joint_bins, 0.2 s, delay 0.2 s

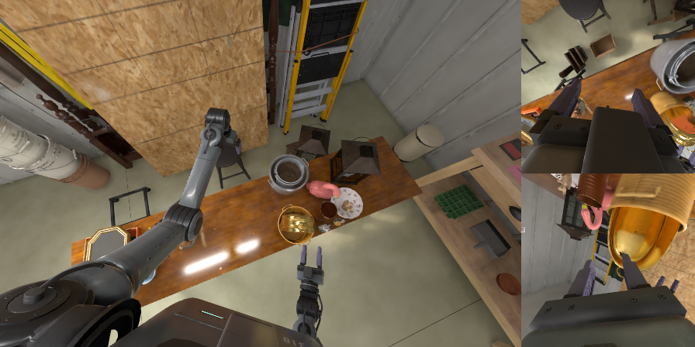R joints -39 21 -37 93 45 23 -8, 250 -200 1015, 97 2 -22, -13 88 -45, 50. L joints 25 1 1 75 5 -100 -6, 572 267 1106, 0 0 -100, 0 -100 0, 94. Torso joints 731. Base. Camera 214 15 1839, 35 10 -93, 26 -96 0

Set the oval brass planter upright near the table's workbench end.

128 128 128 128 128 128 128 135 128 128 128 128 128 128 128 255 128 128 128 128
